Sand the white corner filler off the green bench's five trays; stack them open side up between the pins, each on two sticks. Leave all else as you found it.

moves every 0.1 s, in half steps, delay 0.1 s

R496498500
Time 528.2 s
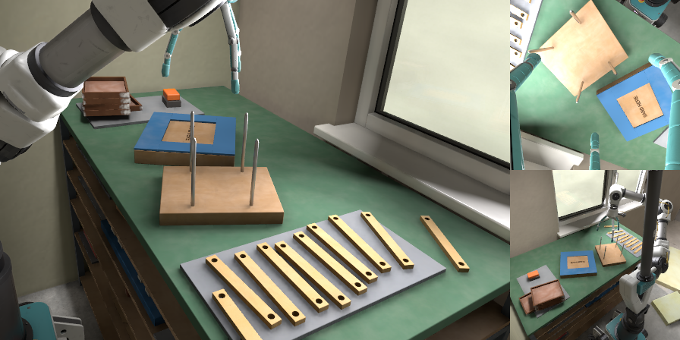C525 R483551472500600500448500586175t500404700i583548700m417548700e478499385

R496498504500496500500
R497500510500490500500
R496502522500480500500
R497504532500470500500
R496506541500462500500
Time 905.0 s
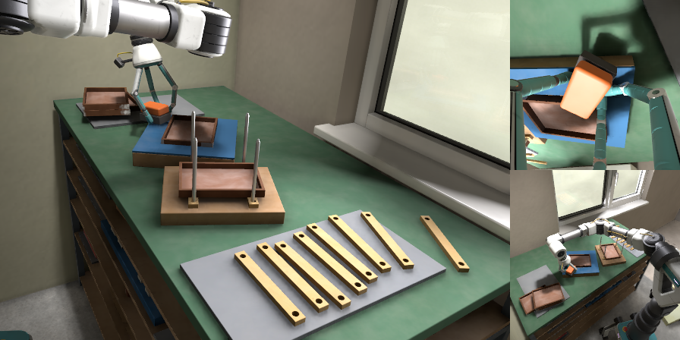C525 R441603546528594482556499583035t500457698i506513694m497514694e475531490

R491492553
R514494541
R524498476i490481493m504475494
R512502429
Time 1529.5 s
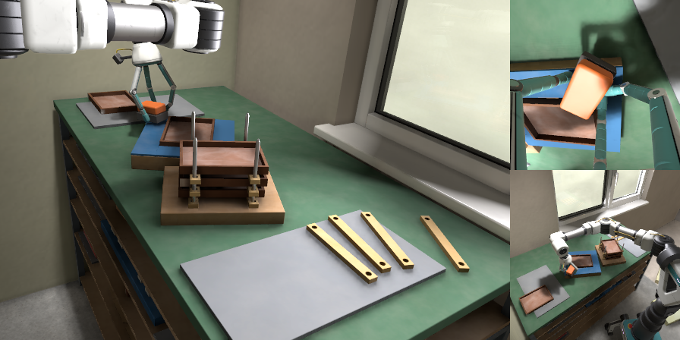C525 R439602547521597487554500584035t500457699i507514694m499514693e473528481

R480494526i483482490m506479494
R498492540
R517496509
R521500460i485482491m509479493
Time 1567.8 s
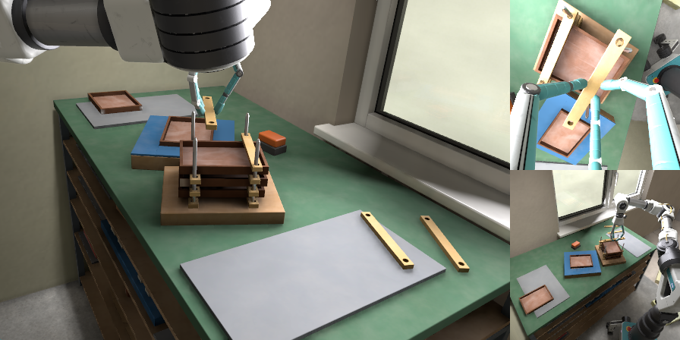C525 R481564460500600500401500486021t500480700i513508698m487509698e486509373

hold
hold
R482504496
R465512493
R457524490
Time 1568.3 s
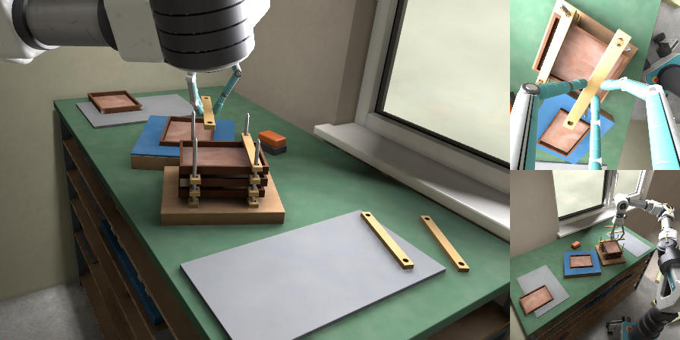C525 R480565460500600500401500486021t500480700i513508698m487509698e486509373

R461530489
R473532494
R486528497
R494526499
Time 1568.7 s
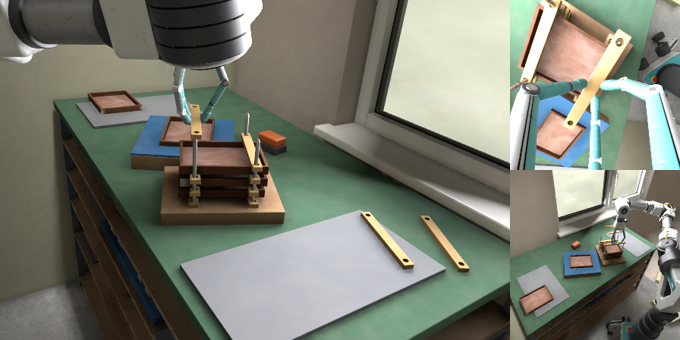C525 R474570458500600500401500486021t500480700i513508698m487509698e485508371

R496522498
R496514498
hold
hold
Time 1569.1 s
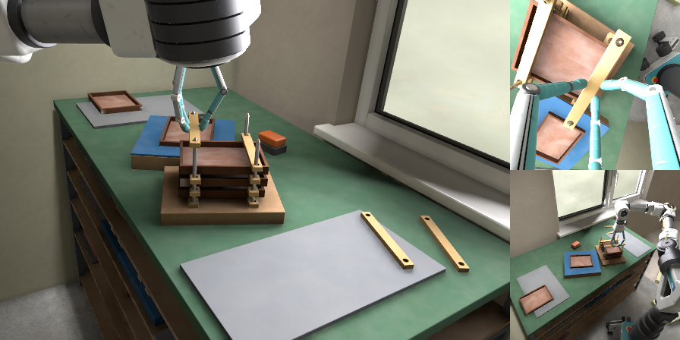C525 R474574458500600500401500486021t500480700i513508698m487509698e485508371

hold
R498498498
hold
R498508498
R498522498
R498540498
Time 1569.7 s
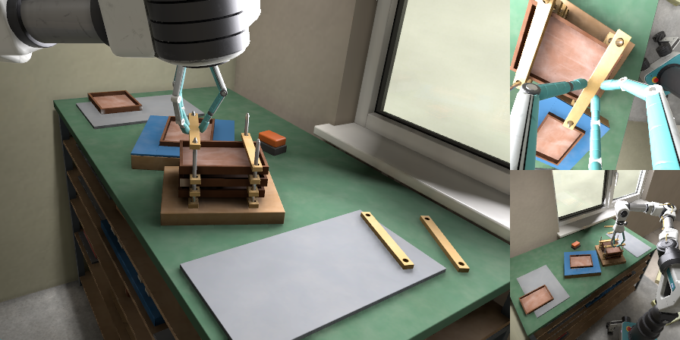C525 R474575458500600500401500486021t500480700i513508698m487509698e485508370

R498552500
R496552500
R496542500
R496526498
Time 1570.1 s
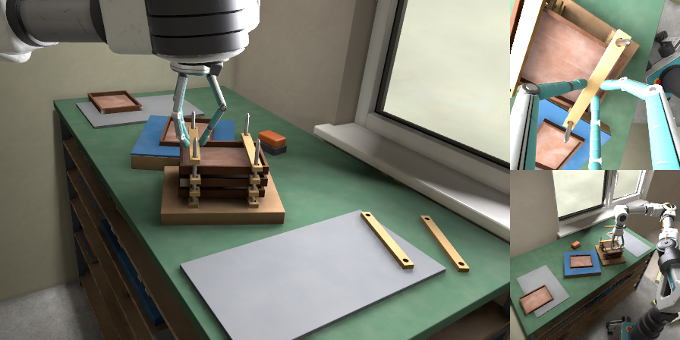C525 R474583458500600499401500486021t500480700i513508698m487509698e485507370

R496512498
hold
hold
hold
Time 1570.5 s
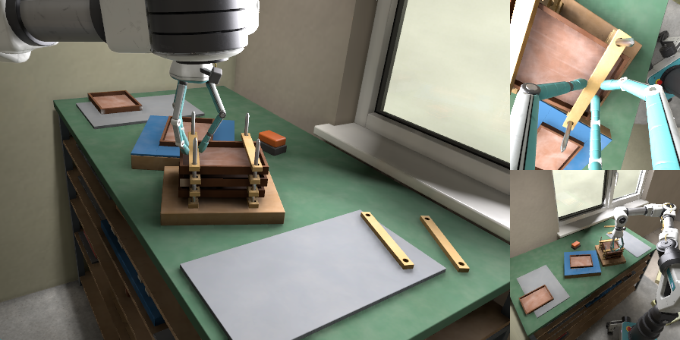C525 R474586458500600500401500486021t500480700i513508698m487509698e485507370

Rt500505499i500497500m500497500
Rt500500501i500499500m500500501
Rt500499500i501500500m499500500
Rt500499500i502501500m498501500
Rt500498499i503501500m497501499
Rt500498500i503501500m497501500
Rt500496499i505502500m494502500
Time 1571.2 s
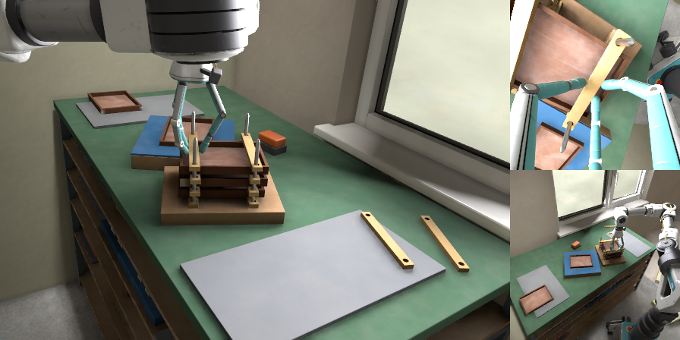C525 R474586458500600500401500486026t500478700i515510699m485510699e485507370

Rt500498500i505502501m495502501
Ri504502501m496502501
hold
Ri502501500
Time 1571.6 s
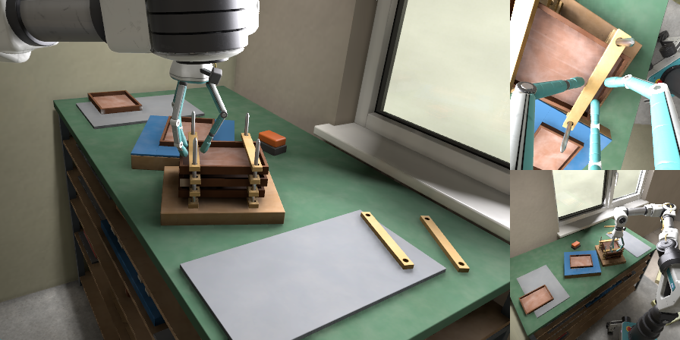C525 R474586458500600500401500486036t500475700i521512699m479512699e485507370

Rm499500500
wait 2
R498478498t500495500i505503500m495503500
R498454500t500489500i509505500m490506500e499506494
R498418500t500485500i513508500m487508500
R497394506502496500500t500484500i514508500m485508500
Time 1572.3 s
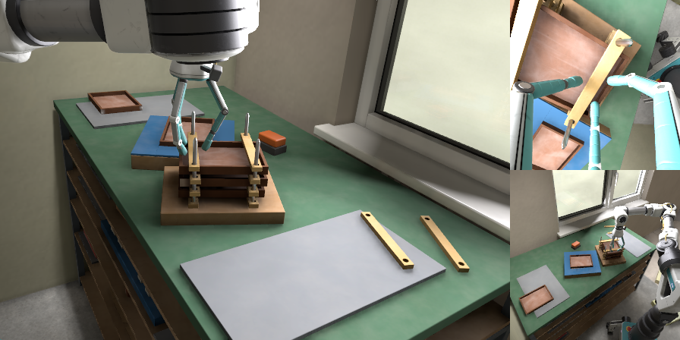C525 R474583458500600500401500486049t500469700i527515699m474515700e484507370

R493394529500484500500t500483500i515509500m485509500
R489412553500470500500t500483500i515509500m485509500
R485444578500460500500t500483500i515509500m485509500
R484472592500454500500t500484500i515509500m485508500
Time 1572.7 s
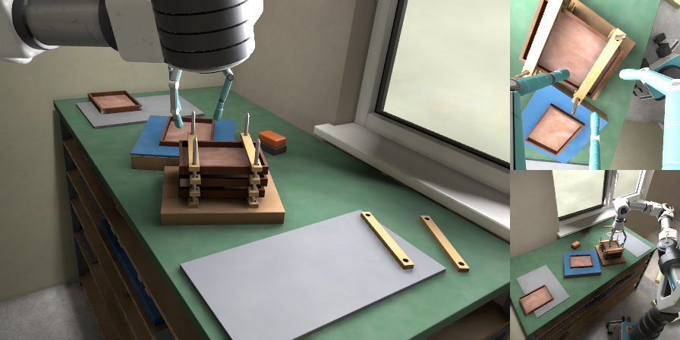C525 R473567462500600500402500478093t500447700i545526700m455526700e487510376

R482488594500452498500t500484500i515508500m485508500
R483496596500450498500t500484500i515508500m485508500
R483498598500450498500t500483500i515508500m485509500
R483498598500448500500t500483500i515509500m485509500
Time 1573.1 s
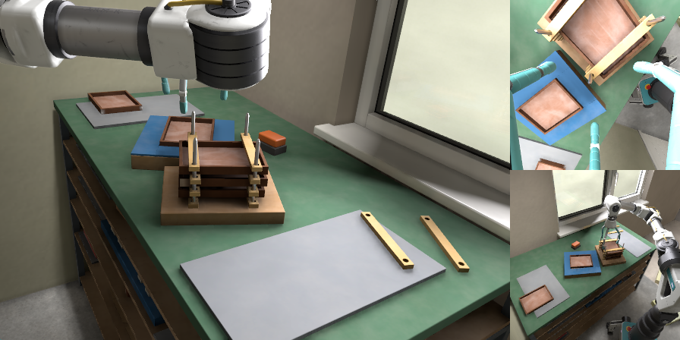C525 R471564477500600500412500453138t500424700i565537700m435537700e493520396

R481496598500450500500t500487499i512507499m489507499e500532606
R483498596502450500500i506504500e495514597
R482500594502450498500t500498500i502501500m498501500e492498587
R482506592502450498500e491488575
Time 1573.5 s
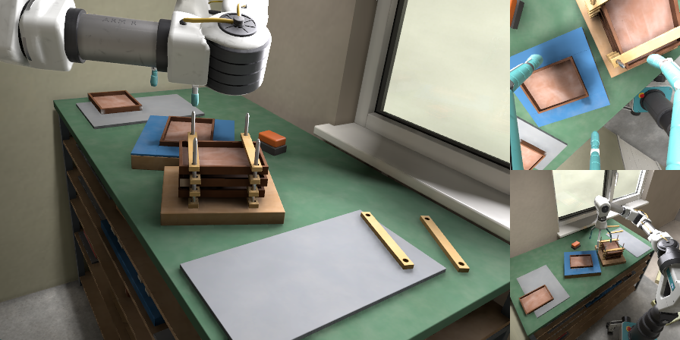C525 R469564494499600500429499430175t500406699i581547699m419547699e493526416

R484514588502450498500e488486571
R485526582500450498500e488494563
R487540575502450500500
R488552571502450500500
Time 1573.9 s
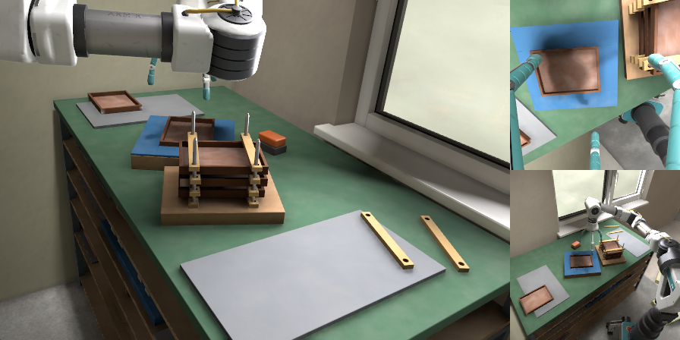C525 R467567509500600499452500412175t500406700i582547700m418547700e491525430

R488562567502450500500
R488568563502450500500
R487568561502452500500
R489564557502454500500
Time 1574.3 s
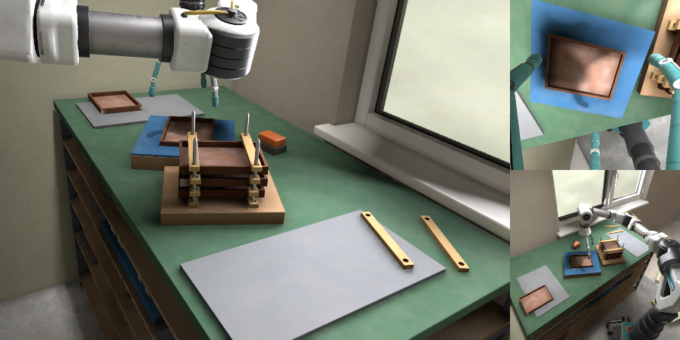C525 R465576521500600500479500402175t500406700i582547700m418547700e488528438

R490550545502462498500
R493536533502472498500
R496520518
hold
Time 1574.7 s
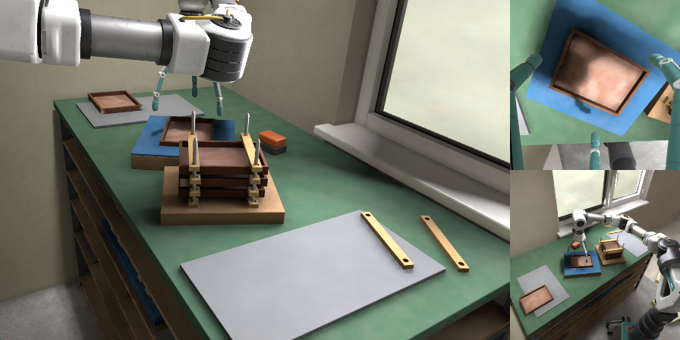C525 R464586529500600500502500400175t500406700i582547700m418547700e486531444

R496500502500498500500
hold
hold
hold
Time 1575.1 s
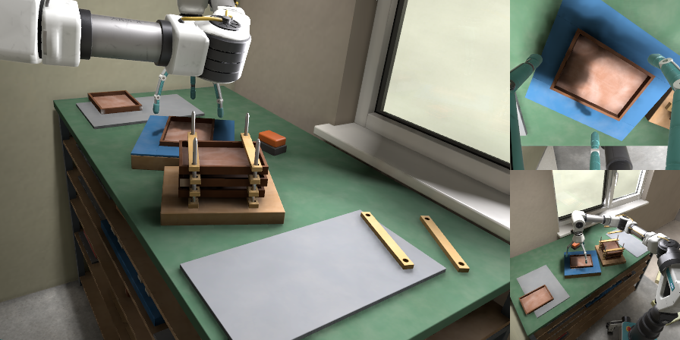C525 R464587530500600500505500400175t500406700i582547700m418547700e485531446

R497516494502500500500
R499536492504500500500
R499560492506500499500
R499568494506500501500
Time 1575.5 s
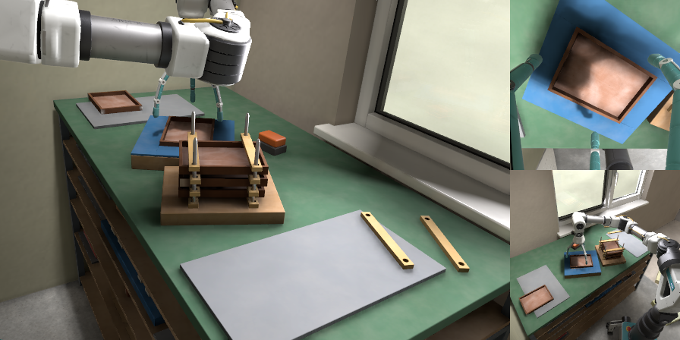C525 R464591530500600501505501400175t500406700i582547700m418547700e486532444

R498564496
R498548498
R498528498
hold
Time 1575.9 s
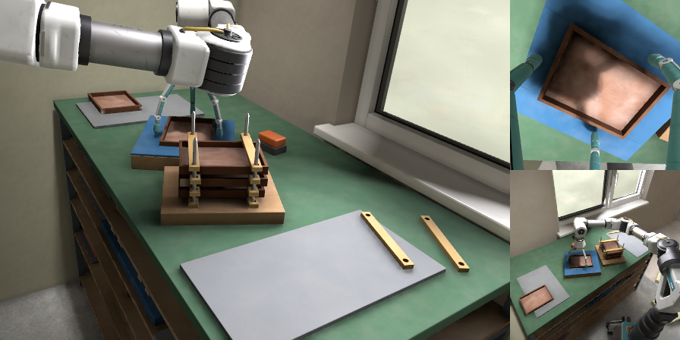C525 R464601530500600503505503400175t500406700i582547700m418547700e486536441

hold
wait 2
Rt500505500i495497500m505497500
Rt500511500i490494500m509495500
Rt500511500i490494500m510494500
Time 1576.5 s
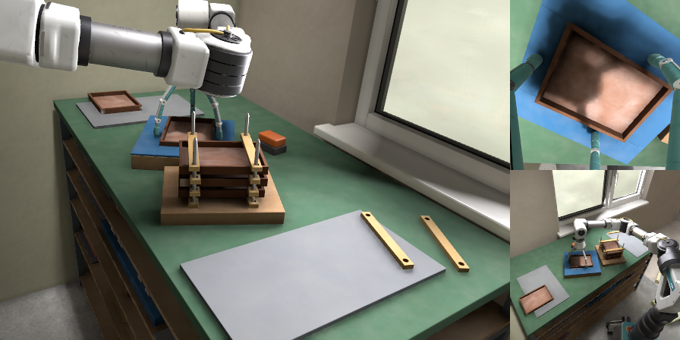C525 R464602529500600503505503400172t500407700i580546700m420546700e486537441

Rt500511500i490495500m509495500
Rt500511500i490494500m510494500
Rt500502500i499500500m501500500
Rt500503501i492496502m508496502
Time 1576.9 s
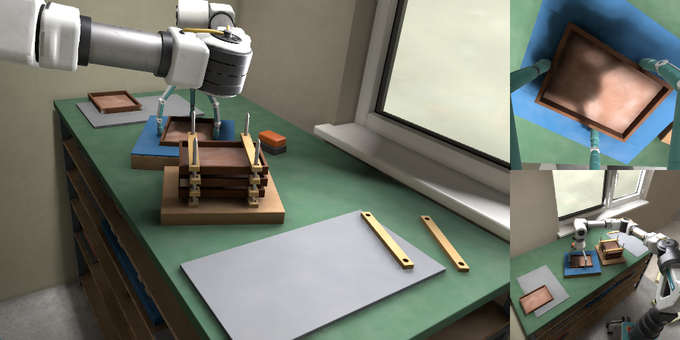C525 R464602530500600503505503400148t500421699i570540699m429540699e486537441

Rt500509502i484492503m516492503
Rt500514502i478489503m522489503
Rt500514502i479490503m521490503
Ri479491503m521491503
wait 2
R498478498
R498456496500504500500
R503426486500516500500
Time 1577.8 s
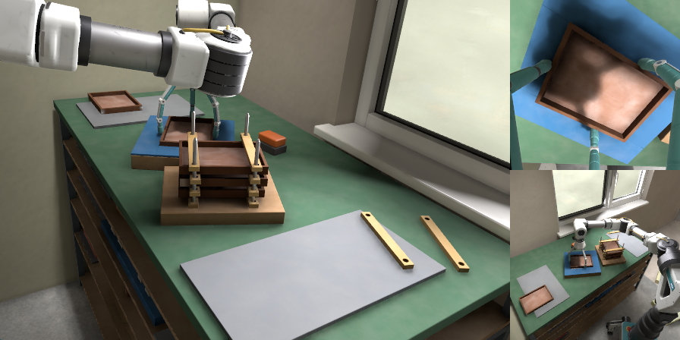C525 R464602530500600503505503400146t500422700i569538700m430539700e486537441

R508406473500528500500i478493502m522492502
R513396465500540500500t500509501i477493502m523492503
R514392459498546500500
R516390456498550500500t500508501i478493502m522494503
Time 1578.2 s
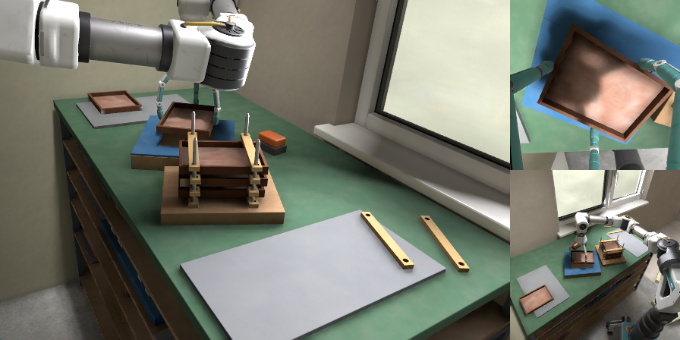C525 R465589527500600504492503400143t500425701i569539700m430539700e488532439

R516392454498550500500
R520400450498550500500m524493503
R523412442498550500500e513460461
R528434431498550500500i478494503m524493503e517460438
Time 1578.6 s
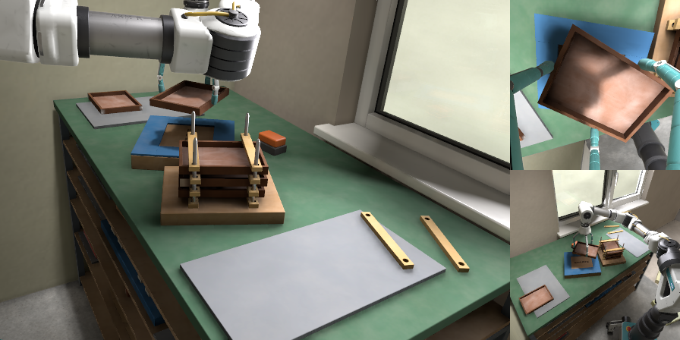C525 R468572519500600503464503407144t500426701i569539700m430540700e489527435

R533454419498550500500m523494503
R540476406498550500500t500507501
R543488400498550500500i476493503m524493503
R545494396498550502500t500506501
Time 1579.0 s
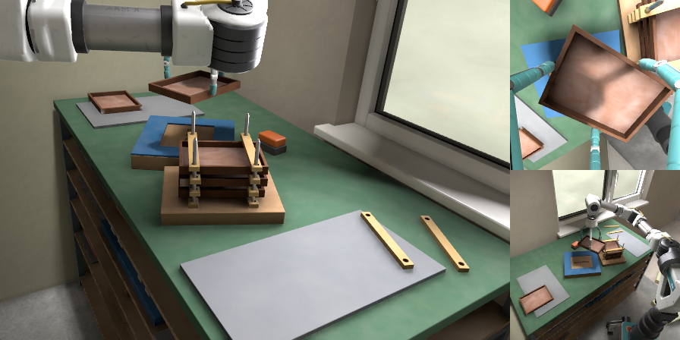C525 R474563507501600502439502421144t500426701i570540700m430541700e492521424

R545496394498550502500i476494502m523493503
R545496394498550502500t500505501
R543496394498550500500
R545496394498552500500i477494502m524494502
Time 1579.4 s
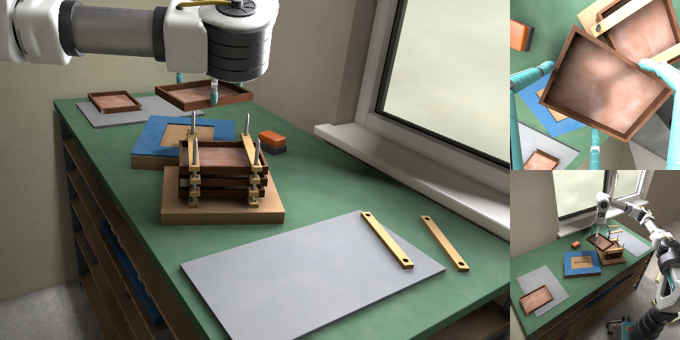C525 R482563490501600501419501441144t500427701i569540700m430541700e493520406

R543496396498550500500
R543496400498548500500t500504500
R540496406498544502500i476495502
R531496423498536502500
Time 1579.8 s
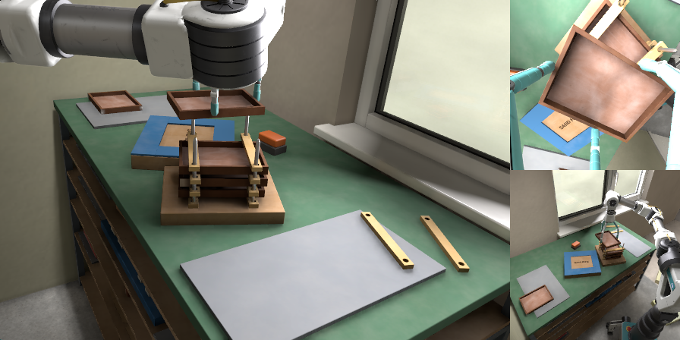C525 R490563473501600501406501467144t500426701i569540700m430541700e491517387

R523496442498528500500
R511496467t500503501m524495503
R505496484500508500500
hold
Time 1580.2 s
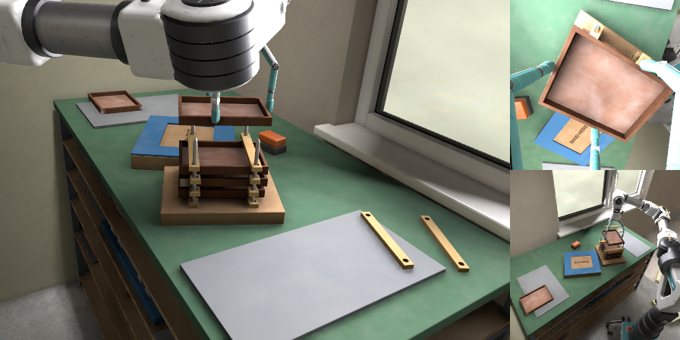C525 R495563462500600500401500484144t500426701i569541700m430541700e488515377

R498496498
hold
hold
R498510498
R500524498502498500500
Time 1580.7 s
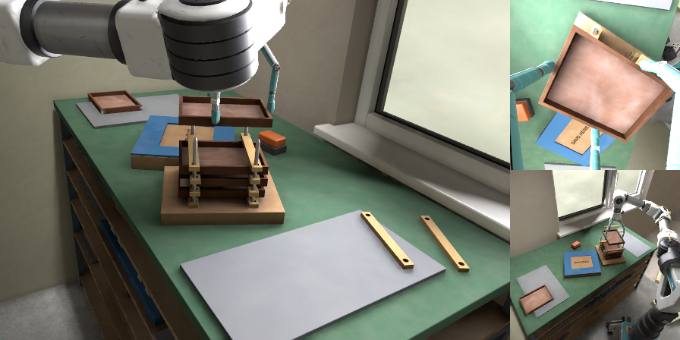C525 R495563461500600500401500485144t500426701i569541700m430541700e488515376

R500536498
R500542500
R498550498
R498556498e495504486
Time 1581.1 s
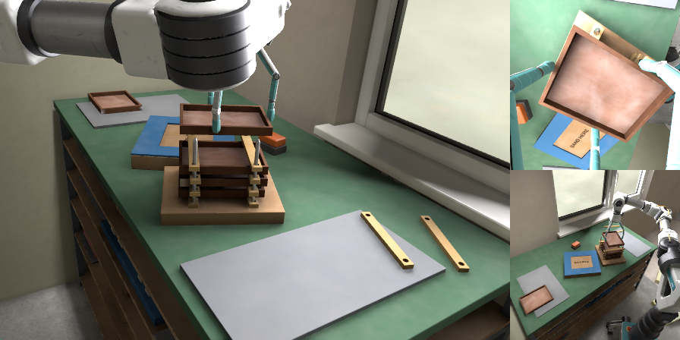C525 R495568461500600501401500485144t500426701i569541700m430541700e487515374

R498556498
R498552498t500503500
R498540500
R496528498
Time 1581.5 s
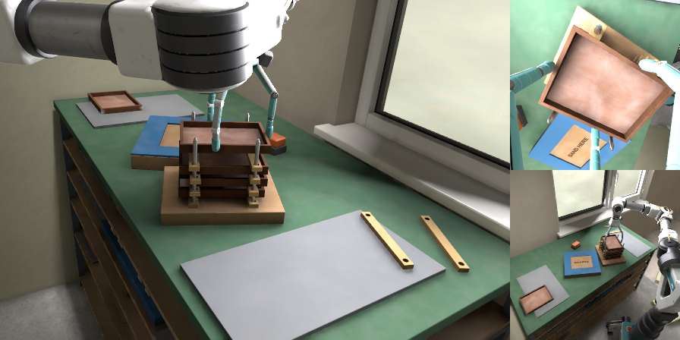C525 R496578461500600501401500485144t500426701i569541700m430541700e486515373

R496514498
hold
R498502498
hold
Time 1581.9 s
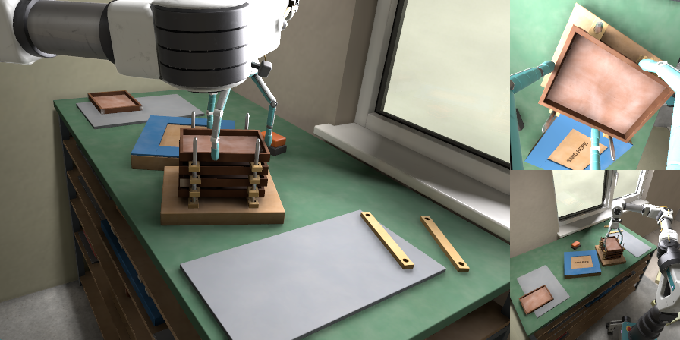C525 R495581461500600501401500485144t500426701i569541700m430541700e486515372

hold
R498496498
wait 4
R498496498500500500500
hold
hold
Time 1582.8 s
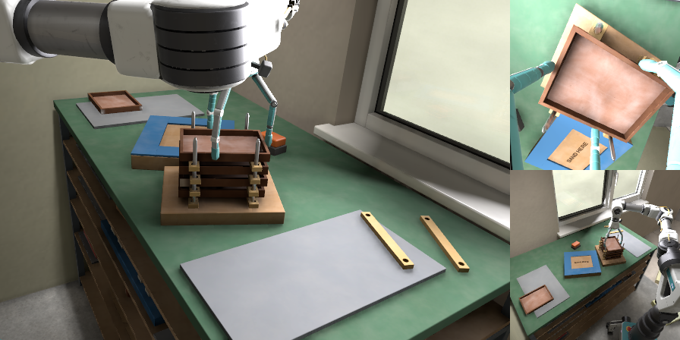C525 R496581461500600500401500485144t500426701i569541700m430541700e486515372

Rt500502500i483496502m517496502
Rt500501500i495499501m505499501
Rt500499500i501500500m499500500
Rt500498500i501501500m499501500
Rt500498500i501501500m499501500
Rt500497500i502502500m498502500
Rt500491500i505503500m495503500
Rt500491500
Rt500493499i502500500m499500500
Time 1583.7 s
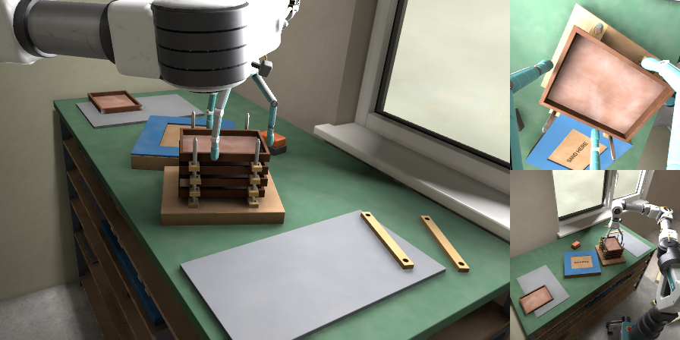C525 R496581461499600500401500485155t500420701i574543699m425544700e486515372

Rt500497499
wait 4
R496498498
hold
hold
hold
R498482500t500496500i503502500m497501500
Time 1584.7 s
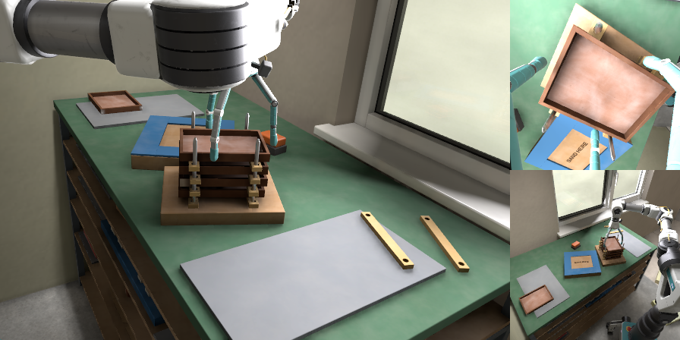C525 R495581461499600500401500485162t500413700i576544699m424544700e486515372

R498460500t500492500i506504500m494503500
R495428507502498500500t500494500i505503500
R489406517500494500500
R476412550500482500500
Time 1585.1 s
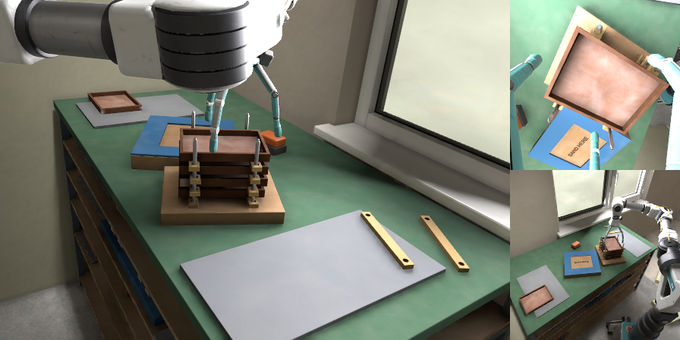C525 R495575462500600501401500484175t500406699i582547699m418547699e486515373

R464434586500472500500
R452464613500464500500
R447482625500460500500
R445492629500458498500
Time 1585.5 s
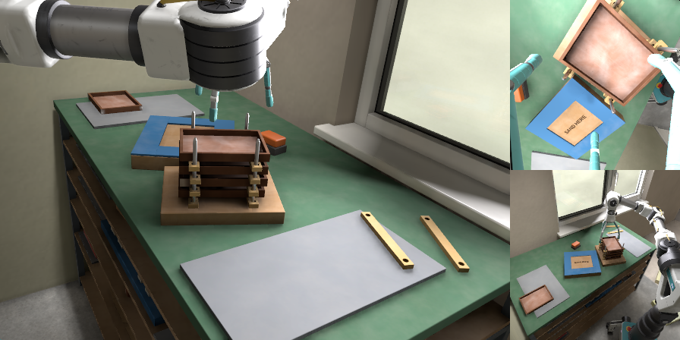C525 R490565476499600501405499469175t500406699i582547699m418547700e491518387

R444496632500456498500
R444504632500456498500e500518639
R445512629500454498500
R449534621500454498500
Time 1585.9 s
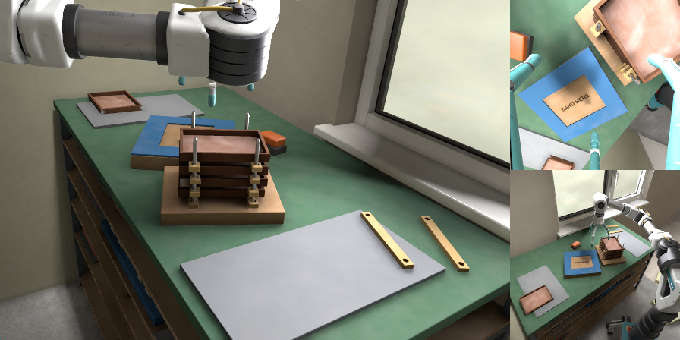C525 R481565497499600500416499446175t500406699i582547699m418547700e493522412

R454558609502454498500
R460586592502454500500
R467604577502456500500
R472612565502458500500
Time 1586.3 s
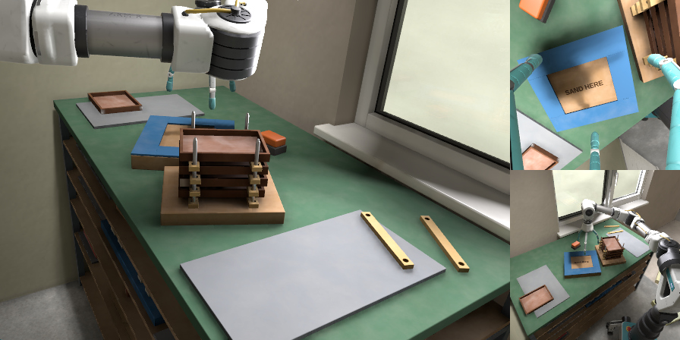C525 R474575515500600499433499426175t500406699i582547699m418547700e491525430

R475606556502462500500
R480586544502468500500
R485562531502478498500
R489536517502486498500
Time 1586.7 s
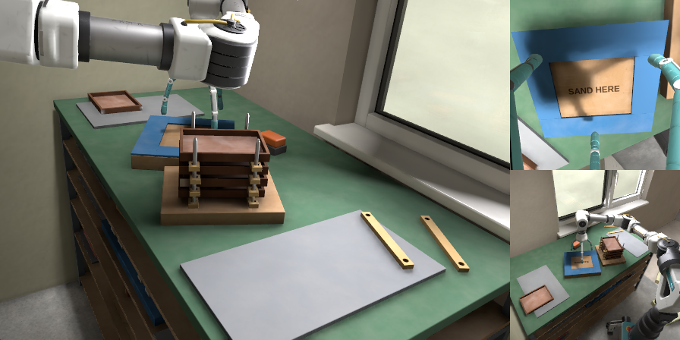C525 R471592525500600499450499414175t500406699i582547699m418547700e488532438

hold
hold
hold
hold
B500499504
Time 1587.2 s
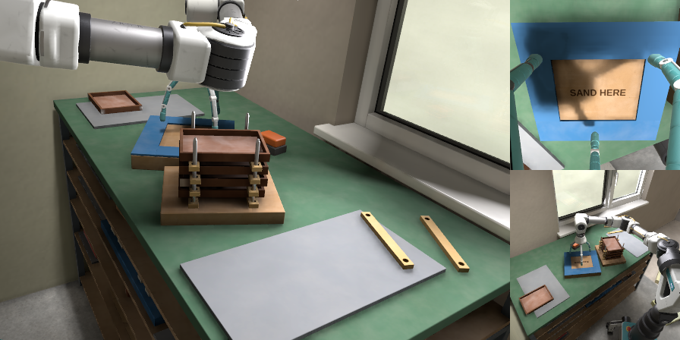C525 R470596527500600500454500411175t500406699i582547699m418547700e487533440

B501498515
B503496532
B505494547
B507492559
